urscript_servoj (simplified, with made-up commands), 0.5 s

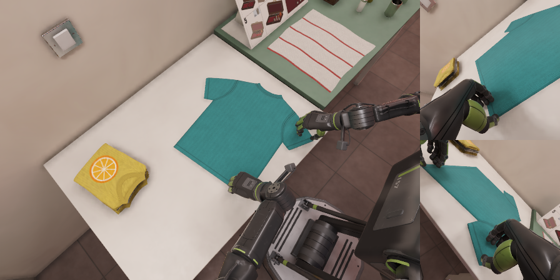R joints -5 53 -29 140 14 -73 48, 328 -210 31, 1 0 -100, 99 13 1, 30, tips 15 25 124, 21 70 125, 4 69 125, -12 70 122, -27 72 109. L joints 70 37 -104 121 -157 78 -83, 414 92 28, 2 0 -100, -100 3 -2, 28, tips 15 -26 124, 21 -68 125, 4 -68 125, -12 -69 122, -27 -71 109. Torso joints 434. Base. Camera 349 332 942, 27 -32 -91, -82 -57 -4
right: servoj([-0.0867, 0.9203, -0.5022, 2.4417, 0.2435, -1.2814, 0.8365])
right: rq_move(176)
right: set_thumb([0.015, 0.025, 0.124])
right: set_index([0.021, 0.070, 0.125])
right: set_middle([0.004, 0.069, 0.125])
right: set_ring([-0.012, 0.070, 0.122])
right: set_little([-0.027, 0.072, 0.109])
left: servoj([1.2236, 0.6446, -1.8217, 2.1202, -2.7400, 1.3682, -1.4532])
left: rq_move(181)
left: set_thumb([0.015, -0.026, 0.124])
left: set_index([0.021, -0.068, 0.125])
left: set_middle([0.004, -0.068, 0.125])
left: set_ring([-0.012, -0.069, 0.122])
left: set_little([-0.027, -0.071, 0.109])
set_torso([0.434])
set_base([0.000, 0.000, 0.0000])

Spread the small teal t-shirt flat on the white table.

right: servoj([-0.1140, 0.9159, -0.5101, 2.4224, 0.2051, -1.2419, 0.8396])
right: rq_move(175)
right: set_thumb([0.015, 0.024, 0.124])
right: set_middle([0.004, 0.070, 0.125])
right: set_ring([-0.012, 0.069, 0.122])
left: servoj([1.1966, 0.6403, -1.8373, 2.1105, -2.7895, 1.3604, -1.4313])
left: rq_move(182)
left: set_thumb([0.015, -0.025, 0.124])
left: set_little([-0.028, -0.072, 0.109])
set_base([0.000, 0.000, -0.0007])
